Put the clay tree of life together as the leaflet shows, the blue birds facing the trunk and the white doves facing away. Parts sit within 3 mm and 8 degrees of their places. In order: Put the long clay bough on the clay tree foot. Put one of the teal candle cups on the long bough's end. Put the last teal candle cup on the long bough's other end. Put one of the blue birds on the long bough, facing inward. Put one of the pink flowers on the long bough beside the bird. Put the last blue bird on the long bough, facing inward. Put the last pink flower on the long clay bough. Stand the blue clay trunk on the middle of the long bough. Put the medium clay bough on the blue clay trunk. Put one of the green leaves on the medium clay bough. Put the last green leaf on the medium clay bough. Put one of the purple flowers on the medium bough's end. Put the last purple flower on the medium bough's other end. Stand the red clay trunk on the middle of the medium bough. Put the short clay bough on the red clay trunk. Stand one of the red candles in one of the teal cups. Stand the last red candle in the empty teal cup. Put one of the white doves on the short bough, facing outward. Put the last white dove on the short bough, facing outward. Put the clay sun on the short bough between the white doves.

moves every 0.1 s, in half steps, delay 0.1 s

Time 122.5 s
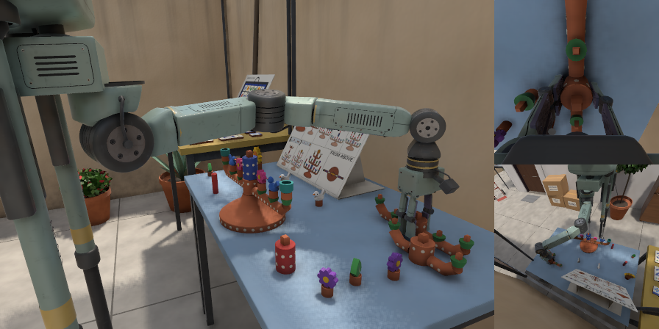C517 R598595423501600499594499533044e512525451

R476408509500498500500
R454404515
R438414522501498502500
R425426528501498502500
R417436530501496502500
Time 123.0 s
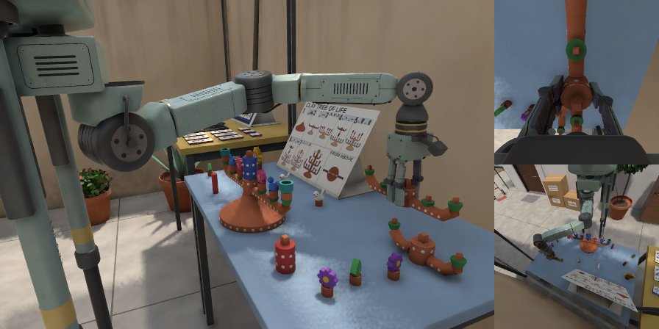C517 R591576425502600500594499534044e504513459

R410444535
R406450536499498502500
R406454536499498502500
R404454534499496502500
R402454535
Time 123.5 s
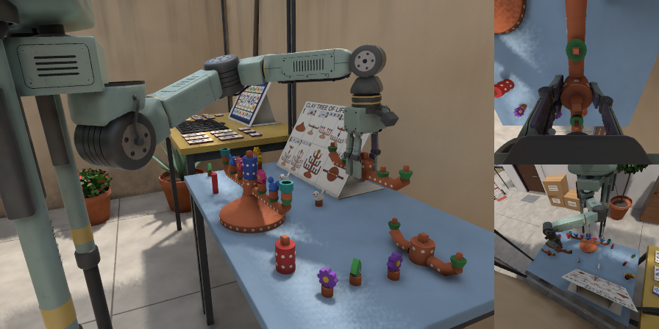C517 R568561434502600500593498536044e483503473

R406456534498498501500
R404456536501498502500
R402454537501496502500
R404454534
R404454536499496502500
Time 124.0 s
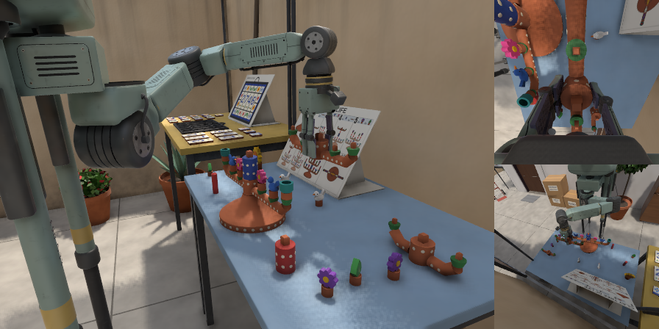C517 R543550443502600500592498538044e458497482

R406456536
R404456536499498502500
R402458535500498500500
R404466534500498500500
R411486532
